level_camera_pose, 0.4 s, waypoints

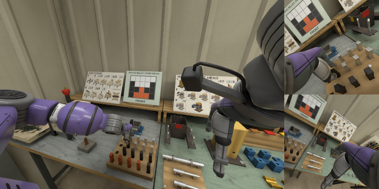R 163 179 162, 0 100 0, 49 0 87, 96, tips 15 -12 123, 21 106 124, 4 106 125, -13 107 122. L -79 436 427, 1 100 4, -23 4 -97, 12, tips 15 -28 124, 15 -66 126, 6 -44 74, -10 -40 66. Base. Camera 1281, 0 34 94, 100 0 0
R541545291500600500549500587096t500500500i500500500m500500500r500500500 L480609357501600504477504403012t500500500i500500500m500500500r500500500 B500500500

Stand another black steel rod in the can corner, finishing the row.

L480611357501600504477504403001t500493500i501510500
